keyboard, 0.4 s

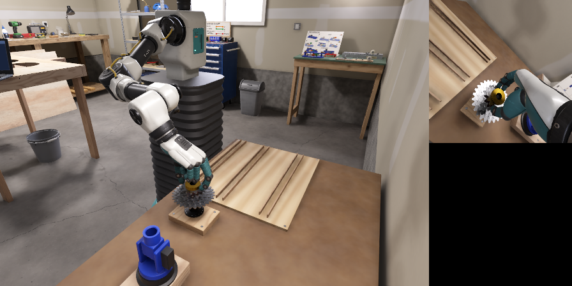R -59 394 562, 0 100 0, 94 0 -34, 46, tips 15 16 124, 24 78 126, 7 77 126, -10 40 66, -22 39 60. Base. Camera 1300, 0 44 90, 100 0 0

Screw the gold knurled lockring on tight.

> s1 q23
